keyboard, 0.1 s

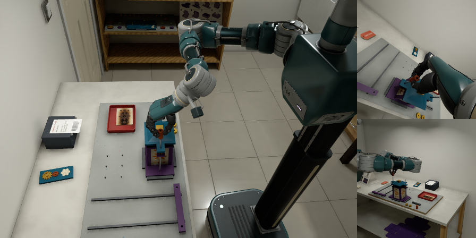R -16 658 583, -1 100 -1, -100 -1 -10, 10, tips 15 34 124, 24 59 126, 7 60 125, -10 43 56, -22 42 51. Base. Camera 916, 4 71 70, 100 -6 0

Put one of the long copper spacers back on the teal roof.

> d1 f2 x10
